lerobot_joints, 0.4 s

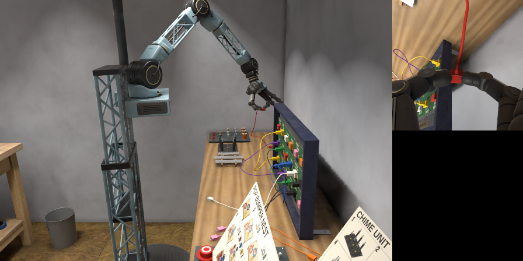R joints -44 47 -20 96 -16 39 22, 729 250 330, 21 -36 -91, 93 37 7, 14, tips 0 -21 157, 30 120 161, 0 16 160, -30 124 158. Torso joints 810. Base. Camera 187 -1568 753, 7 96 -28, 100 -9 -5
{"j1.pos": -44.2, "j2.pos": 47.5, "j3.pos": -20.2, "j4.pos": 96.4, "j5.pos": -16.2, "j6.pos": 39.2, "j7.pos": 21.9, "grip.pos": 9, "thumb_x.pos": 0.0, "thumb_y.pos": -21.3, "thumb_z.pos": 157.4, "index_x.pos": 30.3, "index_y.pos": 119.7, "index_z.pos": 161.4, "middle_x.pos": 0.0, "middle_y.pos": 15.8, "middle_z.pos": 159.6, "ring_x.pos": -30.3, "ring_y.pos": 123.6, "ring_z.pos": 158.0, "t1.pos": 809.8, "forward.pos": 0.0, "left.pos": 0.0, "turn_left.pos": 0.0}

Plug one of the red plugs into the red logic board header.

{"j1.pos": -41.2, "j2.pos": 44.7, "j3.pos": -17.7, "j4.pos": 97.2, "j5.pos": -15.7, "j6.pos": 38.6, "j7.pos": 17.1, "grip.pos": 0, "thumb_x.pos": 0.0, "thumb_y.pos": -11.7, "thumb_z.pos": 152.3, "index_x.pos": 30.3, "index_y.pos": 119.4, "index_z.pos": 161.6, "middle_x.pos": 0.0, "middle_y.pos": 0.9, "middle_z.pos": 151.7, "ring_x.pos": -30.3, "ring_y.pos": 124.7, "ring_z.pos": 157.3, "t1.pos": 809.9, "forward.pos": 0.0, "left.pos": 0.0, "turn_left.pos": 0.0}
